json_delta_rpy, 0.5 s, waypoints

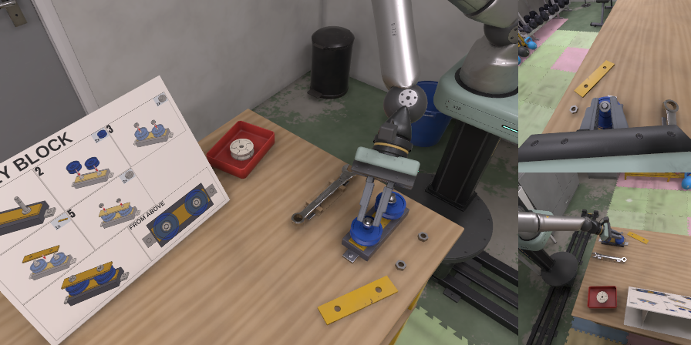R 669 36 77, 76 25 -60, 31 -95 0, 18. Camera 1095 220 662, -46 -52 -72, -70 71 -6

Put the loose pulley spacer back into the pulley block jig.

{"arm": {"position": {"x": 0.2, "y": -0.1, "z": -10.9}, "rotation": {"roll": -0.2, "pitch": -0.1, "yaw": -0.2}, "grip": 0.12}}
